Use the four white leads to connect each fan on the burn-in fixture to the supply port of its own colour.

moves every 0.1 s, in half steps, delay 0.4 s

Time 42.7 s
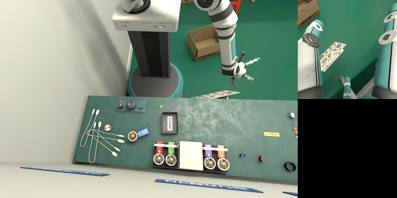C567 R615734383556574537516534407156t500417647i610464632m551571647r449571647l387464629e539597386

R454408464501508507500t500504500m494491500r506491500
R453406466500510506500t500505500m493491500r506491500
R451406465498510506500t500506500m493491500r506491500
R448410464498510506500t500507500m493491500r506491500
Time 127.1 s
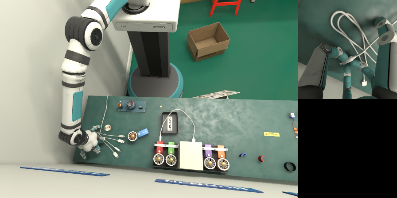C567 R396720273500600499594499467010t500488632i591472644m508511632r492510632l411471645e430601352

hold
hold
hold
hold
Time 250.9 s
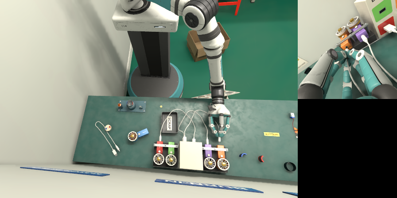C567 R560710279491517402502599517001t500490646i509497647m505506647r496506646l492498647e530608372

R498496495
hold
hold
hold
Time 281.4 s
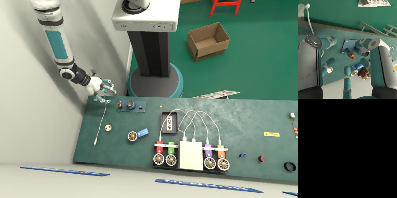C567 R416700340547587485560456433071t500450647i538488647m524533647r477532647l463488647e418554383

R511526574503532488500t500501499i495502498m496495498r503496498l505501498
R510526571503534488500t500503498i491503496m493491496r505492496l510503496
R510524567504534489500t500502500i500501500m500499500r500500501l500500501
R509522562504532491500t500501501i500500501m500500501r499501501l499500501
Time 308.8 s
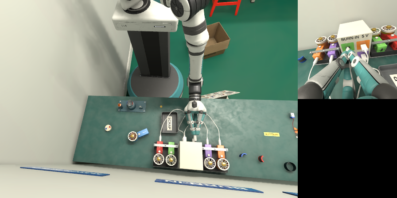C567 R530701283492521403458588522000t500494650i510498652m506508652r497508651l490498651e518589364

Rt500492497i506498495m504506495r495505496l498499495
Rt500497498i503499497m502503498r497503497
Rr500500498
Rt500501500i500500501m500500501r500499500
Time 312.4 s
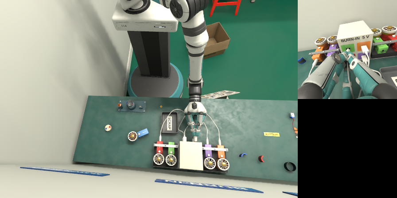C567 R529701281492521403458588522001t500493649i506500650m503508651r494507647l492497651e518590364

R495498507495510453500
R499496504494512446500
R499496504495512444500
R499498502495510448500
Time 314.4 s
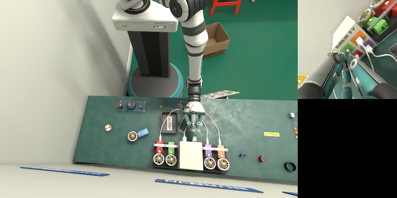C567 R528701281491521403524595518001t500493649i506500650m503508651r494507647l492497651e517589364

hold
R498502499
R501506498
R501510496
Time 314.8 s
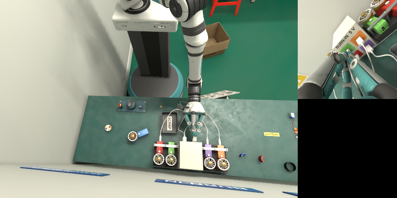C567 R528700281491521403524595518001t500493649i506500650m503508651r494508647l492497651e517589364

R500510496
R497506486i481504490
R494500476
R493498475
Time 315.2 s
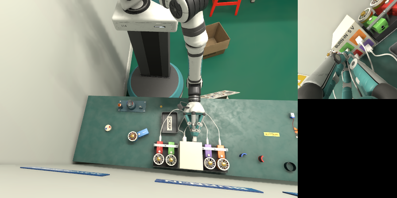C567 R529702281491521403524595518001t500493648i506500650m503508651r494508647l492497651e517590364

R493496475
R495494481
R497492480
R499494480
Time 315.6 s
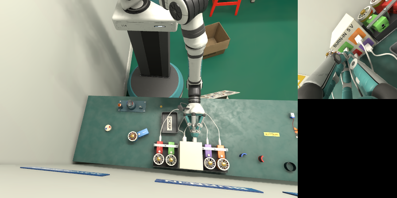C567 R528703279492521403524595518001t500493648i506500650m503508651r494508647l492497651e517591363

R501498481
R499498480
R497500480
R496498479
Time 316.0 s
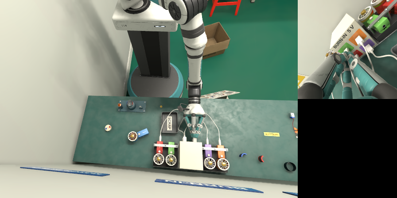C567 R528702279492521403524595519001t500494648i506501650m504508651r494508647l492498651e517591363

hold
hold
hold
R497494480
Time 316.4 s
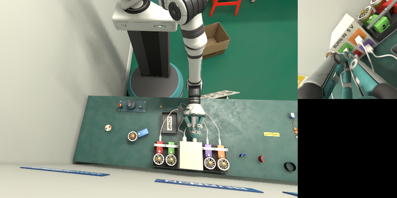C567 R528703279492521403524595519001t500494648i506501650m504508651r494508647l492497651e517592363

hold
R497496481
R497496486
R499498493
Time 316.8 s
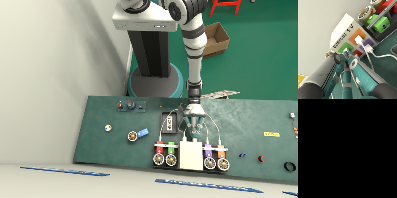C567 R528703279492521403524595519001t500494648i506501650m504508651r494509647l492498651e517592363

R497498501
R498498506
R497500507
hold
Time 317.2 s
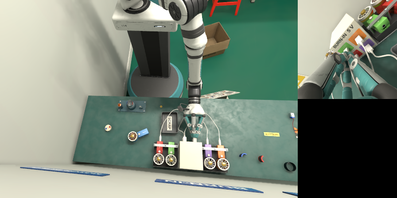C567 R528703279492521403524595519001t500494648i506501650m504508651r494509647l492498651e517591363

R498498506
hold
hold
R499496508
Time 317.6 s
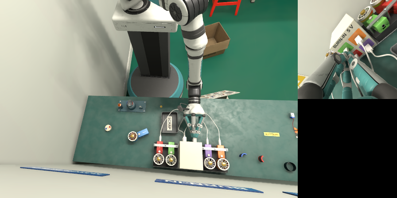C567 R528703279491521403524595518001t500494648i506500650m504508651r494508647l492497651e517591363

Rt500507495i488502494m492487493r506492494l514505493
R498496510t500495497i501497497m501499496r500501497l501500496
R498494510t500487499i513494498m508508497r495508499l489497497
R498494510t500483501i518492499m511513498r494509500l484495498
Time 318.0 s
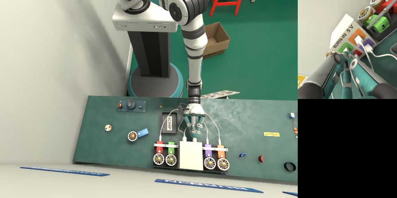C567 R528703279491521403524595518001t500494648i506500650m504508651r494508647l492497651e517591363

R497494507t500489501i513495498m510511496r494509501l487496496
R498494506i506498499m504505498r497504501l494498498
R499494504t500500499
R499494504
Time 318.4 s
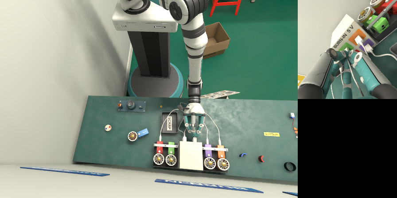C567 R528702280491521403524595518011t500486646i511497648m506510649r492512645l489496649e517591363

R499494504
hold
hold
R497496501
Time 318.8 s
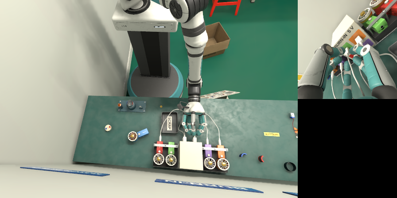C567 R528701281491521403524595518027t500479647i520493647m513518646r487518647l479493646e517590364

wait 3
R497478507503496510500t500496500i504499500m502503501r498503500l497499501
R493458512506492522500t500493500i507498500m504505501r496505500l494498501
R491444518509490532500i506498500l494498500
R493442523511488537500m502503500
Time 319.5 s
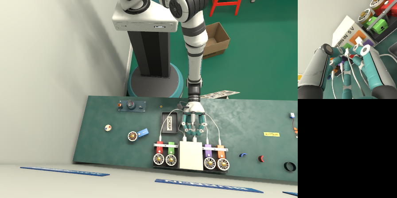C567 R528701281491521403524595518027t500479647i520494647m513517646r487518647l479493646e517589364

R498452532514484540500
R500468543516480541500
R504484553516478541500
R507494559516478541500
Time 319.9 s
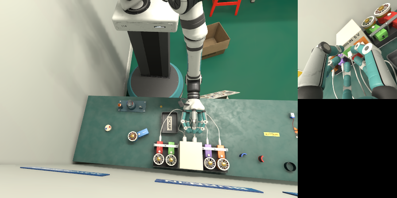C567 R527692284493525403506597524038t500472647i526492647m516522647r484522647l475492647e514576367

R507500559514476540500
R507502559514476540500
R507502559514474540500
R508500559513472538500
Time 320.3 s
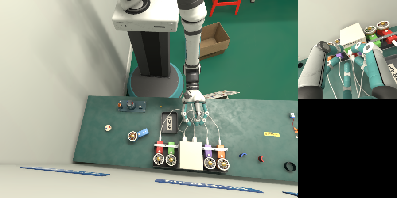C567 R527687292498533406476591533040t500472647i526492647m516522647r484522647l473491646e513567371

R508500561511472537500
R508500561511472537500
R508500561511470537500
R507500559509468536500
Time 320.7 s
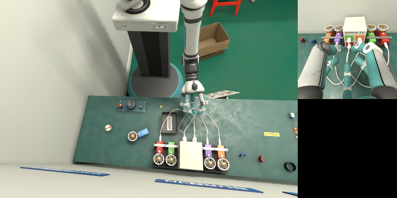C567 R529688305503543410443575534040t500472647i526492647m516522647r484523647l473491646e514561377

R506502561509468536500
R506502561509468536500
R506502561507466535500
R504502560508464533500
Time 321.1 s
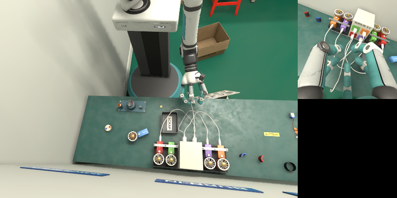C567 R532689320510553416416550522040t500472647i527492647m516522647r484523647l473491646e514554384

R504500560506464533500
R504502560506464533500
R504510553506464533500
R504520545506464533500
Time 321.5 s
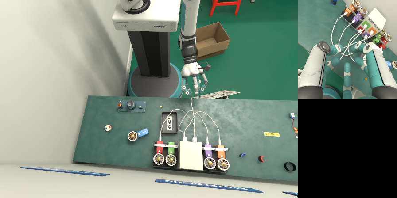C567 R533690333515561423403524501040t500472647i527492647m516522647r484523647l473491646e514549390

R504534532506466533500
R503550520505466535500
R502562512505466535500
R500568506508466533500
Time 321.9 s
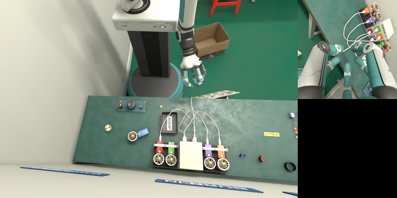C567 R534691344518568429403503477040t500472647i527492647m516522647r484523647l473491646e515547394

R498570506508466533500
R498572506508466533500
R499572508509464532500
R496572509510462530500
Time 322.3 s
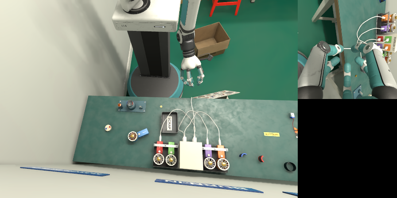C567 R535704349517576438416477450040t500472647i527492647m516522647r484523647l473491646e521555391

R496572509508462529500
R497570507508462527500
R500562506508466523500
R499552504506472517500
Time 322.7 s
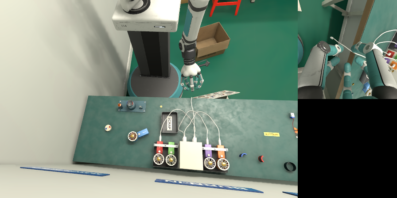C567 R535718350512583445437464431040t500472647i527492647m516522647r484523647l473491646e525564386

R500540504505478515500
R501530503504484510500
R499514502502490505500
R497502501
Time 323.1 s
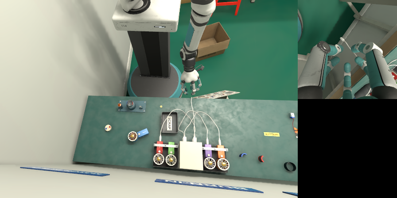C567 R535735352509588454469459414040t500472647i527492647m516522647r484523647l473491646e530579380

hold
R499498502
R500502500
R508520497500504500500
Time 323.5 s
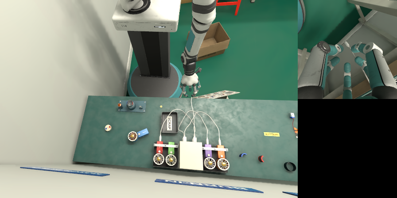C567 R535741352507590457481459411040t500472647i527492647m516522647r484523647l473491646e531582379

R515538491500506500500
R518548483500506500500
R515548480500510500500
R501542470498514499500
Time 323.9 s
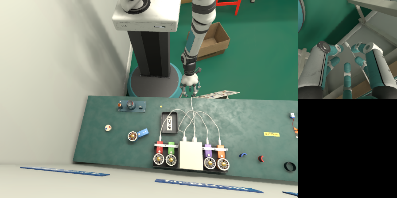C567 R535741352507590457481459411040t500472647i527492647m516522647r484523647l473491646e531583379

R489534463498516499500
R483528467501516498500
R486522477501512498500
R492512488500506500500
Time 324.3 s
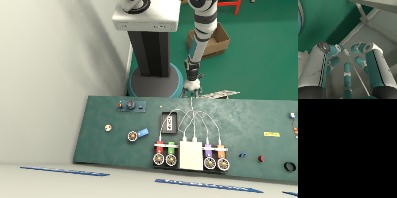C567 R539752348504590457475459412040t500472647i527492647m516522647r484523647l473491646e533592378

hold
hold
hold
R494498500t500504500i496501500m498497500r502497500l503501500
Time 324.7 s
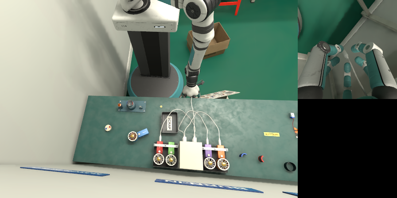C567 R536758342500590456466459415040t500472647i527492647m516522647r484523647l473491646e531599374

R490500498t500505500i494502500m497496500r503496500l504502500
Rt500505500m497496500r503496500l504502500
R497500501t500505500i494502500m497495500r503495500l505501500
Rt500505500i494502500m497495500r503495500l505501500
Rt500505500i494502500m497495500r503495500l505501500
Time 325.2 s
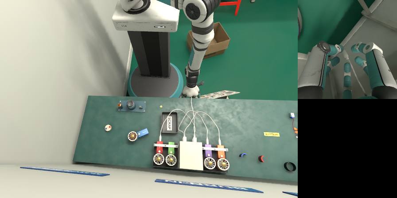C567 R535758341500590456466459415037t500474647i525492647m515521647r484521647l474492647e530600373

Rt500505500i494502500m496495500r504495500l505502500
Rt500505500i494502499m496495499r504495499l505502500
Rt500505500i494502499m496495499r504495499l505502500
Rt500505500i494502500m496495500r504495500l505502500
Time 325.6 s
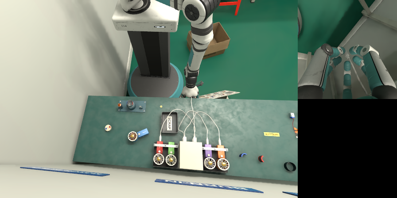C567 R535759341500590456466459415026t500479647i519494647m512517647r487517647l479493647e530600373

Rt500505500i495502500m497496500r503496500l505502500
Rt500506500i494502501m497495500r503496500l506502500
Rt500501499i496501500m495493501r501499499l506502499
Rt500504498i494502496m497495497r504495497l505501497
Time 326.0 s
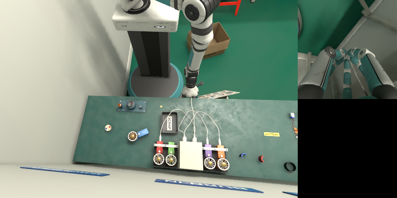C567 R535759341500590456466459415011t500486647i512496647m508511647r492511647l485495647e530600373

Rt500507495i489503491m494492492r507491493l509503493
Rt500510495i486505490m492489489r508488492l513504491
Rt500509495r508489492
Rt500509495i486504492r508489492
